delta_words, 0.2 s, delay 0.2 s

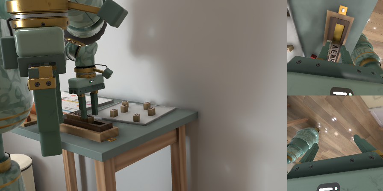R -117 127 414, 0 100 0, 20 0 -98, 110. L -193 299 1114, 0 100 -1, -65 0 -76, 35. Base. Camera 373, -1 22 98, 100 6 0

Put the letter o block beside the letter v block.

R right 0 L right 85 up 18 away 55 ccw 14 B500500500
